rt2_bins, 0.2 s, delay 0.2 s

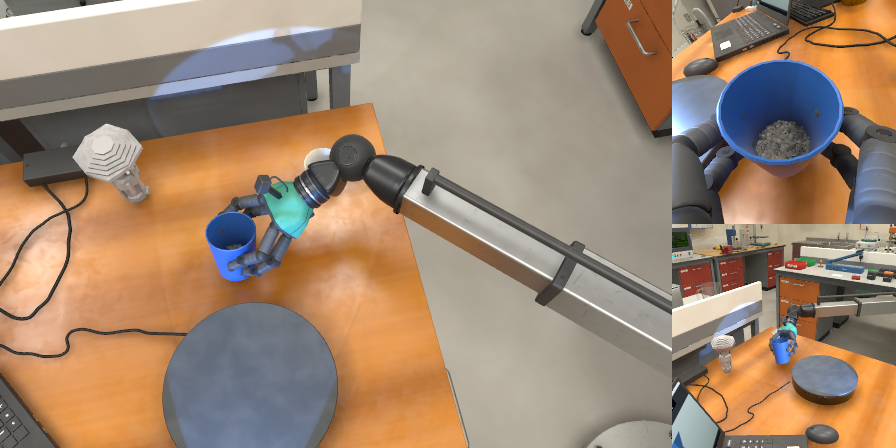R 1080 200 79, 42 80 -43, 83 -53 -18, 61, tips 18 -41 146, 18 36 146, -18 37 146, -18 -39 146. Camera 738 399 946, 24 -34 -91, -83 -56 -1

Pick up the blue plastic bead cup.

0 115 103 133 147 148 103 162 128 128 128 128 128 128 128 128 128 128 128 128
